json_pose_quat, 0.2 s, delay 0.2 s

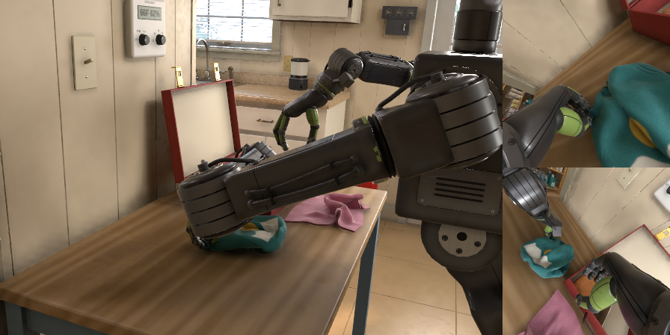R 370 -261 200, 0 0 -100, 91 42 0, 40, tips 15 20 124, 21 74 125, 4 74 125, -13 75 122, -27 76 109. L 479 -21 22, 2 1 -100, -100 -8 -2, 0, tips 16 -45 121, 22 -60 125, 4 -58 124, -13 -56 122, -28 -58 109. Base. Camera 56 839 461, 35 -90 -27, -93 -38 4
{"right": {"position": [0.370, -0.261, 0.200], "rotation": [0.000, -0.539, -0.842, 0.000], "gripper": 0.040, "thumb": [0.015, 0.020, 0.124], "index": [0.021, 0.074, 0.125], "middle": [0.004, 0.074, 0.125], "ring": [-0.013, 0.075, 0.122], "little": [-0.027, 0.076, 0.109]}, "left": {"position": [0.479, -0.021, 0.022], "rotation": [0.009, -0.735, 0.678, -0.003], "gripper": 0.000, "thumb": [0.016, -0.045, 0.121], "index": [0.022, -0.060, 0.125], "middle": [0.004, -0.058, 0.124], "ring": [-0.013, -0.056, 0.122], "little": [-0.028, -0.058, 0.109]}, "base": [0.000, 0.000, 0.000]}

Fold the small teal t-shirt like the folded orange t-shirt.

{"right": {"position": [0.369, -0.260, 0.200], "ring": [-0.013, 0.074, 0.122]}, "left": {"position": [0.479, -0.016, 0.045], "rotation": [0.007, -0.732, 0.682, 0.001], "thumb": [0.017, -0.053, 0.118], "index": [0.021, -0.051, 0.122], "middle": [0.005, -0.057, 0.123], "ring": [-0.013, -0.055, 0.122], "little": [-0.028, -0.057, 0.109]}}
